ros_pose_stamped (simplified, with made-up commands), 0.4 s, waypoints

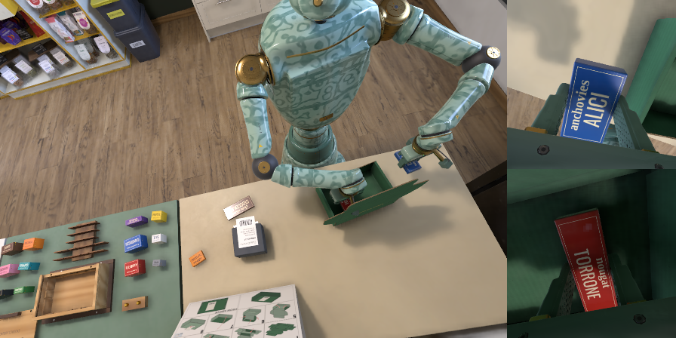R 461 -64 28, -1 0 -100, 2 -100 0, 39. L 438 192 120, -1 0 -100, 2 -100 0, 50. Base. Camera 687 -324 1061, -43 -3 -90, 31 93 -19
right_pose: {position: {x: 0.4605, y: -0.0640, z: 0.0281}, orientation: {x: 1.000, y: 0.010, z: -0.003, w: 0.000}}
right_gripper: {position: 0.0388}
left_pose: {position: {x: 0.4385, y: 0.1922, z: 0.1202}, orientation: {x: 1.000, y: 0.010, z: -0.007, w: 0.000}}
left_gripper: {position: 0.0495}
base: {forward: 0.0000, left: 0.0000, turn_left: 0.000}

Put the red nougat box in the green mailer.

right_pose: {position: {x: 0.4605, y: -0.0643, z: 0.0172}, orientation: {x: 1.000, y: 0.006, z: -0.003, w: 0.000}}
right_gripper: {position: 0.0538}
left_pose: {position: {x: 0.4381, y: 0.1921, z: 0.1204}, orientation: {x: 1.000, y: 0.010, z: -0.007, w: 0.000}}
left_gripper: {position: 0.0458}
